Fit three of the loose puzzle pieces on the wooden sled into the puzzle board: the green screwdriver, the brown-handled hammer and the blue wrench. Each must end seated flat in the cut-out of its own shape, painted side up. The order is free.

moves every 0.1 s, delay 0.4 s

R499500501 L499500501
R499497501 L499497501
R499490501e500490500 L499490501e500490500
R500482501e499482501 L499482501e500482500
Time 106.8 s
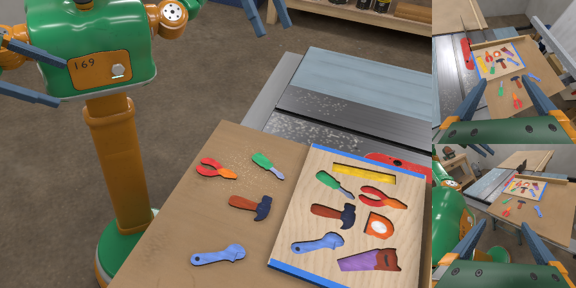C545 R434611400580557520507524403080e359619394 L533601431540572443433480428080e512591504

R500479501e500479500 L499478501e500479500
R499479501e501480499 L499479501e500479500
R499483501e499483501 L500483501e501483501
R499491501e499490501 L500491501
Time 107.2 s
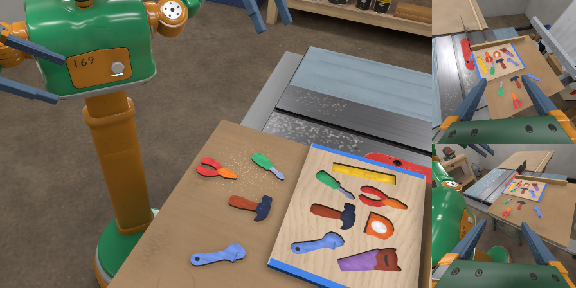C545 R434608400580557520507524403080e359618394 L533598431540572443433480428080e512589504

Re499497501
hold
hold
hold
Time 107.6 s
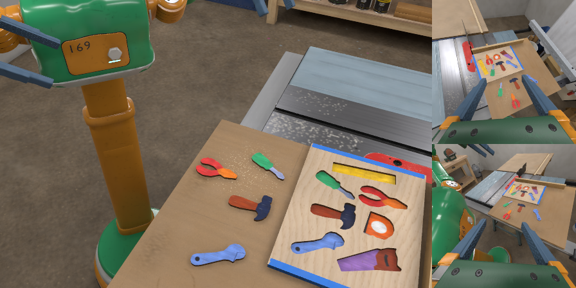C545 R434600400580557520507524403080e359609394 L533590431540572443433480428080e512580504

L499513500500501499469
L499528498500501497500
L501540496500501495500
L506546494500502495500e502528509
L518544490500503495500
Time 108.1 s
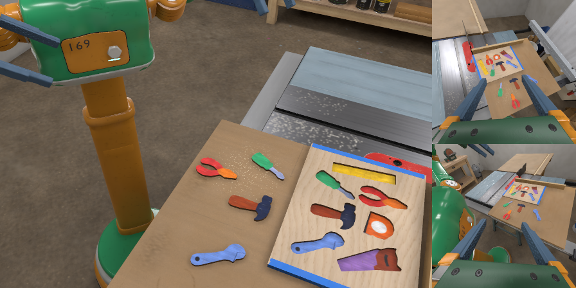C545 R434600400580557520507524403080e359608394 L533590431540572443433480428080e512580504

L529539489500502495500
L531539489501502495500
L528543490501501496500
L522547492500501496500
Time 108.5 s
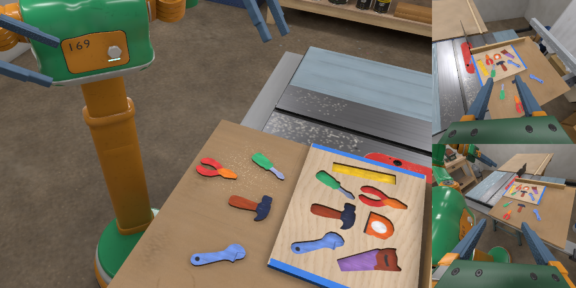C545 R434600400580557520507524403080e359608394 L535606429543569441431484430049e515591506

L516550494500500496500
L508552496500500496500
L500554497500501497500e509513493
L493554500501501497500
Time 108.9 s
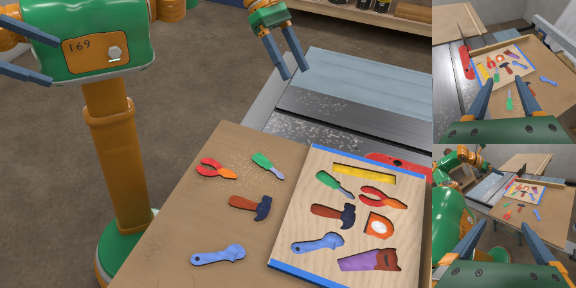C545 R434600400580557520507524403080e359608394 L547623423545566440428488432049e515595508

L487552502501500497500
L479550503501501497500
L473546504501502497500
L469541506501502496500e518510468
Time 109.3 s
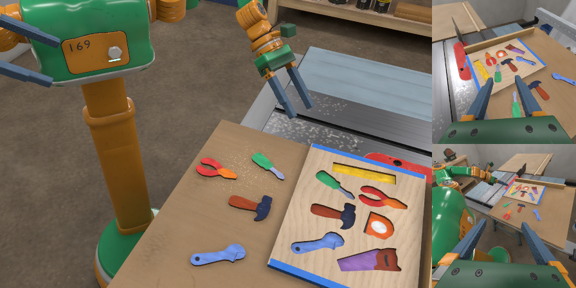C545 R434600400580557520507524403080e359608394 L552646419548563439426491433049e518598505

L467534507501502496500e522509456
L472524505500502497500
L482516503500501498500
L491509502
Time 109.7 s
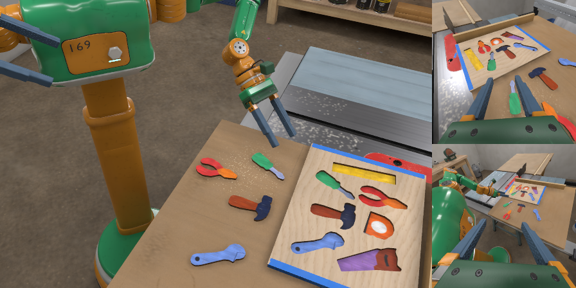C545 R434600400580557520507524403080e359608394 L544667419550560438425495434049e523605499

L497503502
hold
hold
hold
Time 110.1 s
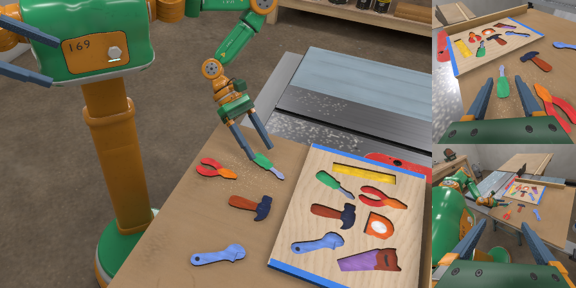C545 R434600400580557520507524403080e359608394 L533678420553556437423500436049e530610482

hold
L504504500
L508508499499499500500
L507510500
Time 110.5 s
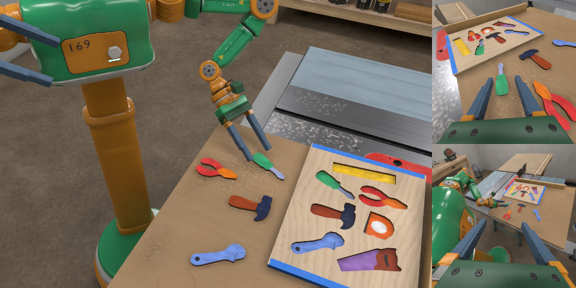C545 R434600400580557520507524403080e359608394 L533679421553557437423500436049e530610481

L504511500e499507496
L502508500
L500505501500499501500
L499502501
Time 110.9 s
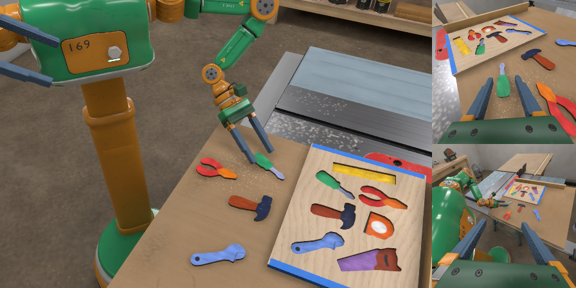C545 R434600400580557520507524403080e359608394 L535681420553556437424499435049e530611480

hold
hold
L500500501500500500460
L500500501500500500460
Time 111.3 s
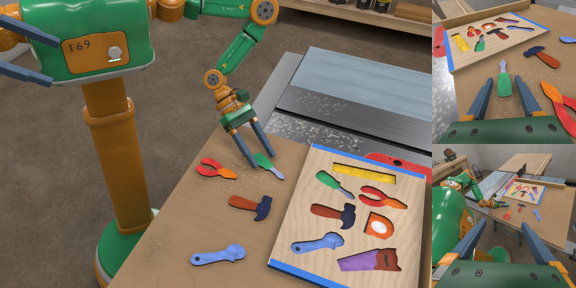C545 R434600400580557520507524403080e359608394 L536685420553557437424499435049e530613479

L500500501500500499460
L499500501500500499490
L499498501500500500490
L499491500500500501490
L499483500500500500500
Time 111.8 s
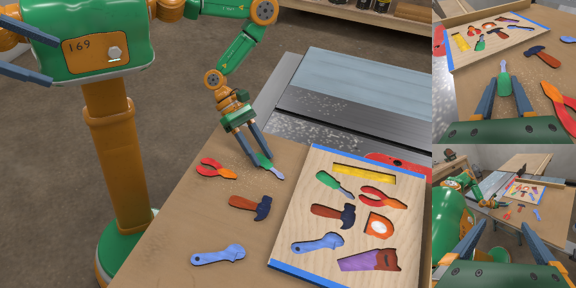C545 R434600400580557520507524403080e359608394 L536685420553557437424499435030e530613479

L500481501
L500484500
L500490500
hold
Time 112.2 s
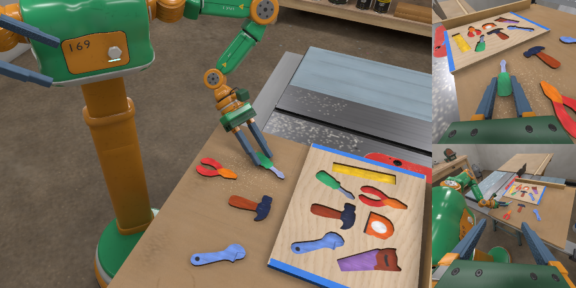C545 R434600400580557520507524403080e359608394 L536683420553557438424499435030e530612480

hold
hold
hold
hold
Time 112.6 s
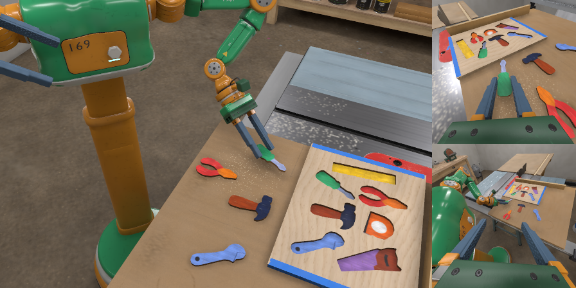C545 R434600400580557520507524403080e359608394 L536677420553557438424499435030e529609485

L499500502
hold
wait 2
L510500496
L523500491
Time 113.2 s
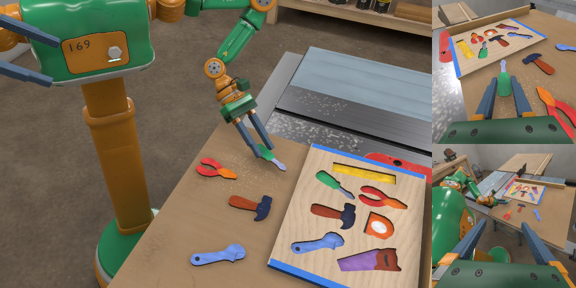C545 R434600400580557520507524403080e359608394 L536677420553557437424499435030e529609485

L535499486500499500500
L543499483
L547499481
L546498482500499499500
L543499483500498499500
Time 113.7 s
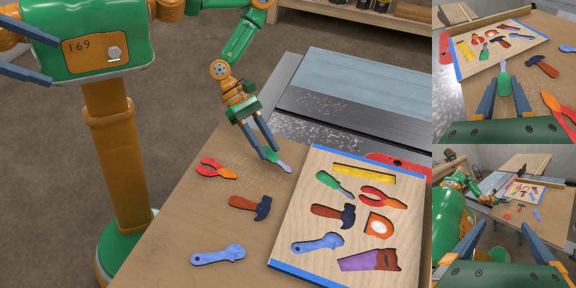C545 R433600400580557520507524403080e359608394 L541677418553557437424499435030e529608486

L539500485
L528502489
L518503493500499499500
L508502497
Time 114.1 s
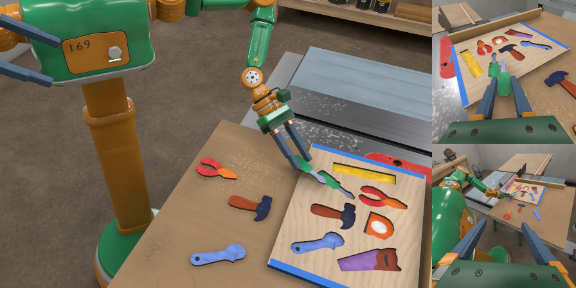C545 R434600400580557520507524403080e359608394 L560677410554557438425499434030e530608484

L502500500
hold
hold
L498504499
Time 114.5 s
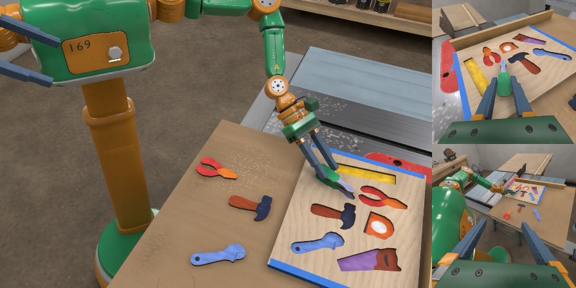C545 R434600400580557520507524403080e359608394 L574678405555557439426499433030e531610478

L497509498499499501500
L497508499
L498504501500500500500
L499502501
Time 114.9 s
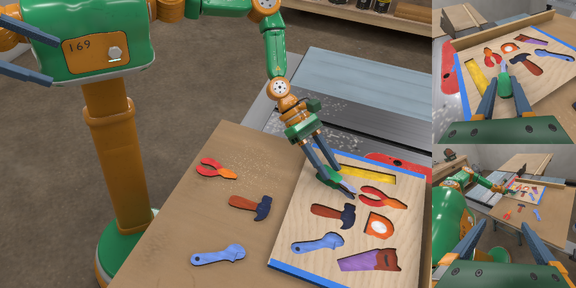C545 R434600400580557520507524403080e359608394 L574678405555557439426499433030e531610477

L499501501
hold
hold
L499500501500500500511
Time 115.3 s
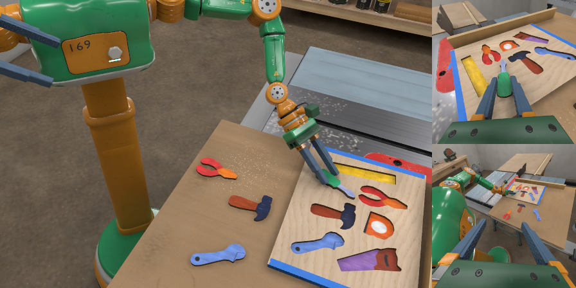C545 R434600400580557520507524403080e359608394 L574681404555557439427498432030e531611475

hold
hold
hold
L499498500
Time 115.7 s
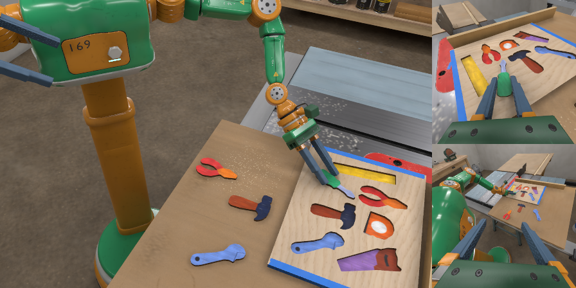C545 R434600400580557520507524403080e359608394 L574682404555557439427498432030e531612475

L493490497500497500500
L484483493499494499500
L471484488499491499500
L460487483499488499500
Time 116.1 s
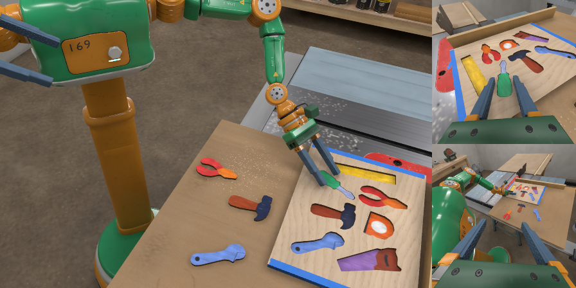C545 R434600400580557520507524403080e359608394 L574682404555557439427498432041e531612475

L455492481499486499500
L453496481499485498500
L453499481499485498500
L454501482498486499500
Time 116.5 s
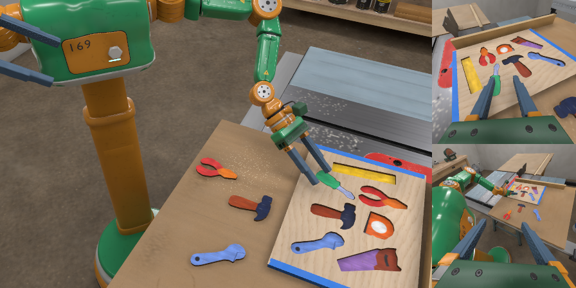C545 R434600400580557520507524403080e359608394 L565676400562556445434498425041e532611474

L456503483498486499500e472519448
L461504485499487499500e468516455
L470506490499491499500e472513469
L481507495499495500500
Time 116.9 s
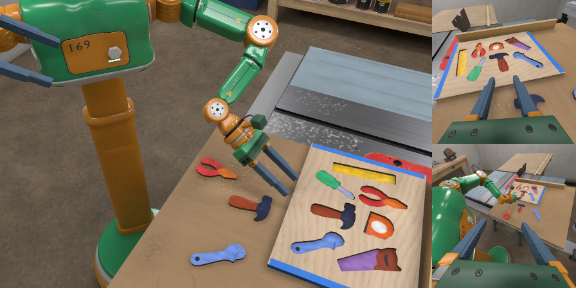C545 R434600400580557520507524403080e359608394 L545675392574554459453498412041e529617455

L491504498
hold
L501500501500500501500
L501500501
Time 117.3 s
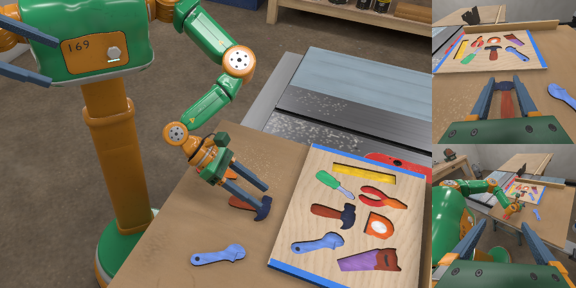C545 R433600400580557520507524403080e359608394 L530677386580552472468498405041e516625436

hold
L500501501
L499506503
L497511505
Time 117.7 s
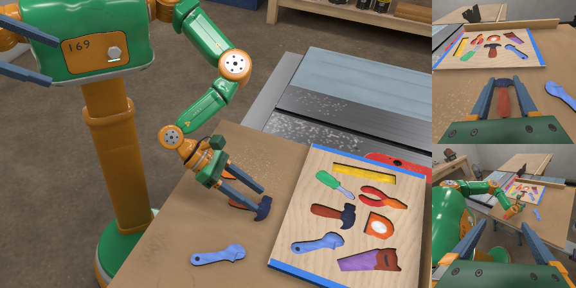C545 R433600400580557520507524403080e359608394 L529678386580553473469498405041e514626434

L497512505501501500500
L499512504
L499509502
L499506501
hold
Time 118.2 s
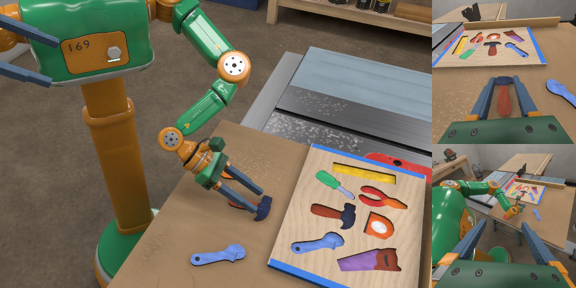C545 R433600400580557520507524403080e359608394 L528680386580553473469498405041e513627435

hold
L501500501500500500460
hold
hold
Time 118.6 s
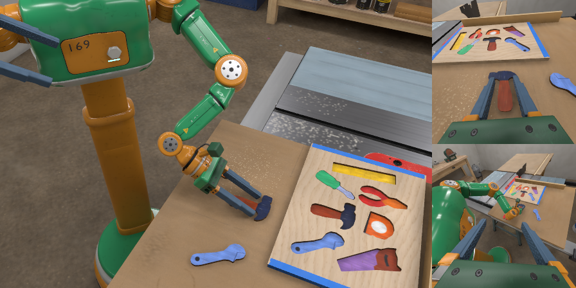C545 R433600400580557520507524403080e359608394 L528684387580553473468499405041e512629435

hold
L500498502
L500491502
L500483501
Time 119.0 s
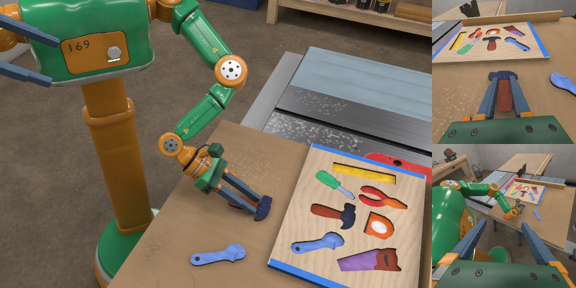C545 R433600400580557520507524403080e359608394 L528685387580553473468499405022e512629435

L500481501
L501484501
L501492501
hold
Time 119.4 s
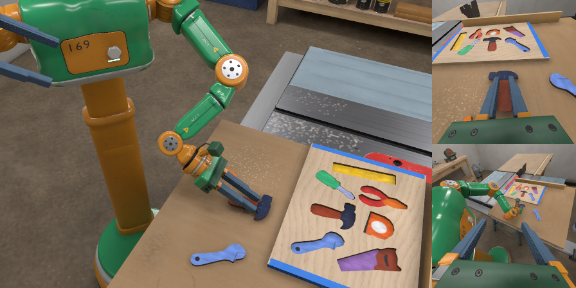C545 R433600400580557520507524403080e359608394 L528683387580553472468499405021e513629435

L500499501
hold
L501500501
L510500499
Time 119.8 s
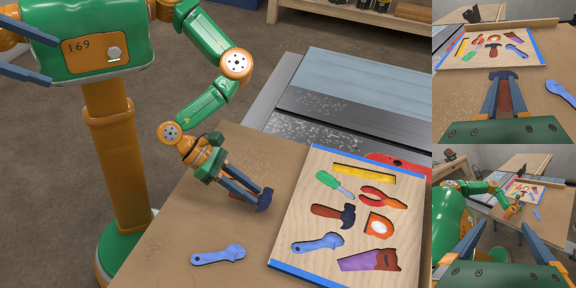C545 R433600400580557520507524403080e359608394 L528677387580553473468499405021e515626435

L521500498
L534499497500499500500
L542499496
L545499495499499500500
L546499495
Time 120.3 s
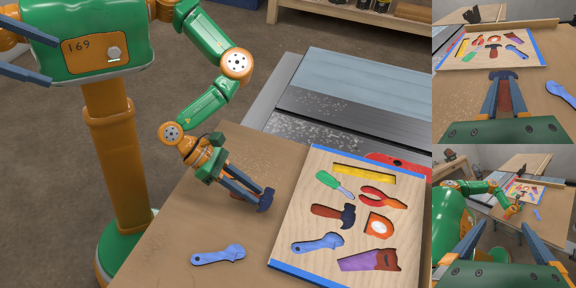C545 R433600400580557520507524403080e359608394 L530677386580553473468499405021e515625435

L546499495
L545500496500500499500
L541501496500499499500
L536501496
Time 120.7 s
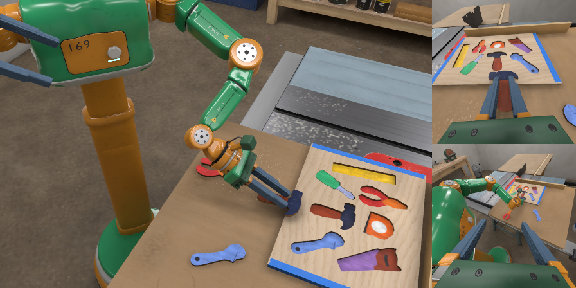C545 R433600400580557520507524403080e359608394 L546677384580554474470499405021e520622440

L526502497
L516503499
L507502500
L501500501500500500500
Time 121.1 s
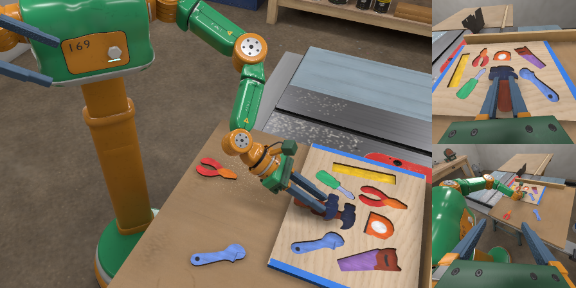C545 R434600400580557520507524403080e359608394 L566677382581553475472499404021e522621442

hold
hold
L499505500
L499509499
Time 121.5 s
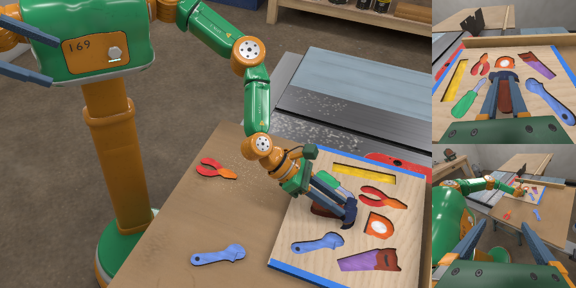C545 R434600400580557520507524403080e359608394 L574678381581553475472498404021e521622440

L498507499499500500500
L498504500
L499502501
L500501502
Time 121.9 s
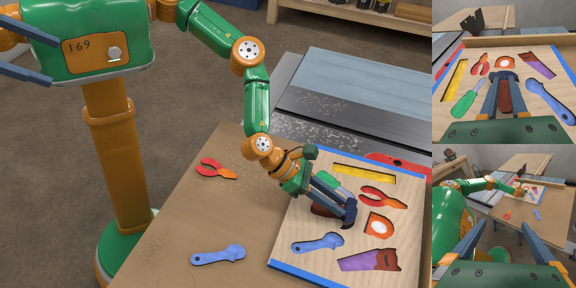C545 R434600400580557520507524403080e359608394 L574679381581553475472498404021e520622440

L499501501
L499500501
hold
hold
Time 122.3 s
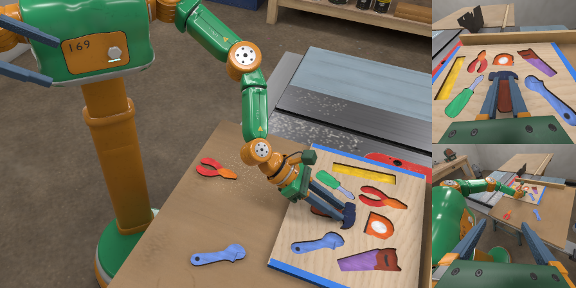C545 R434600400580557520507524403080e359608394 L574682380581553475472498404021e519624439

hold
L499499502500500500511
hold
L500500501
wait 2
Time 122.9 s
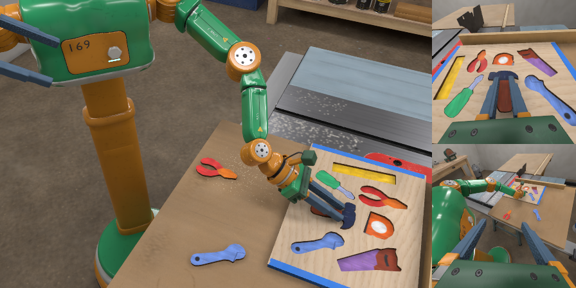C545 R434600400580557520507524403080e359608394 L574682380581553475472498404021e518624439

hold
hold
hold
L498498501500500500528
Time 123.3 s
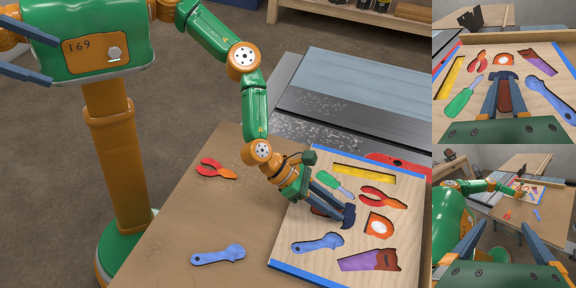C545 R434600400580557520507524403080e359608394 L574682380581553475472498404021e518624439

L491491498500501500500
L482484494500502500500
L469484489500504500500
L459488484500505500500e496494491
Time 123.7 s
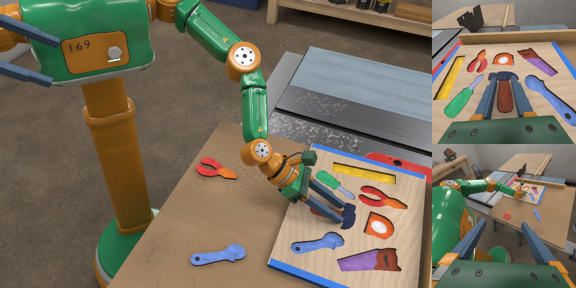C545 R434600400580557520507524403080e359608394 L574682380581553475472498404032e518624439

L453491481499506500500e491498485
L451494480499506499500e487501485
L451497481500506499500e483503483
L451499481500506500500e479504480
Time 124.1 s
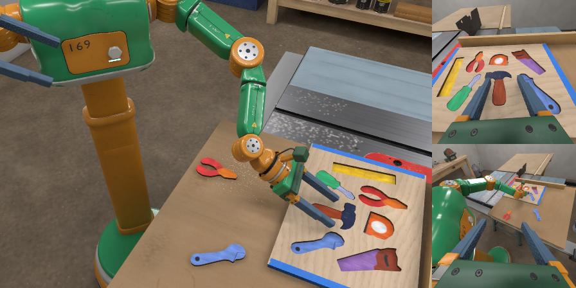C545 R434600400580557520507524403080e359608394 L567677377580553472469498405060e520622439

L451501481499506500500
L452502481499506500500
L455503482500506500500
L459504484500506500500
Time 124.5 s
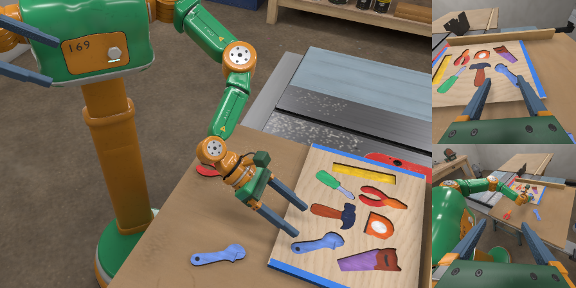C545 R433600400580557520507524403080e359608394 L547675369578552466461498408060e515622433

L470506489499505500500
L481506494
L491504498
L498501500500501501500
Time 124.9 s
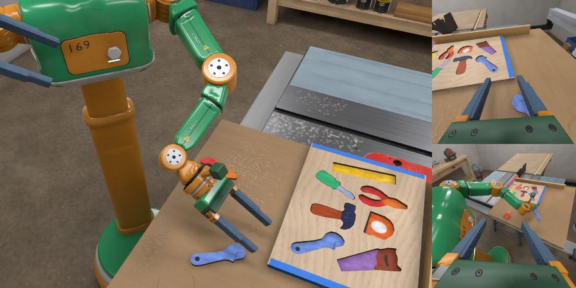C545 R433600400580557520507524403080e359608394 L526675360575552459453498412060e504624425

L501500501
hold
hold
hold
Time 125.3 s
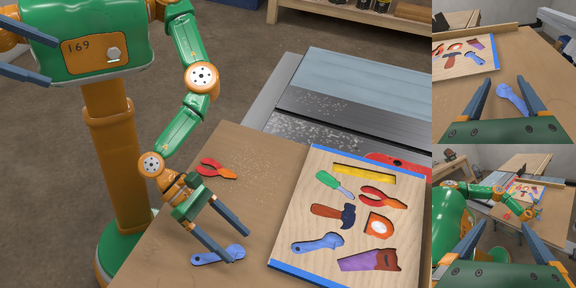C545 R433600400580557520507524403080e359608394 L516678356573552456450498414060e497626422

hold
L501500502
hold
L501499502
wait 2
L500506503
L499512504
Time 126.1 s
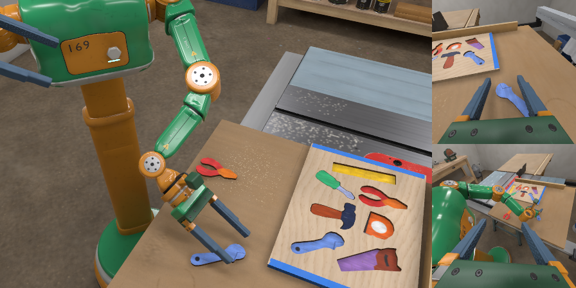C545 R433600400580557520507524403080e359608394 L517678356573552455449498414060e497626423

L499513504
L499511503501501500500
L500508503
L500506502500500500500
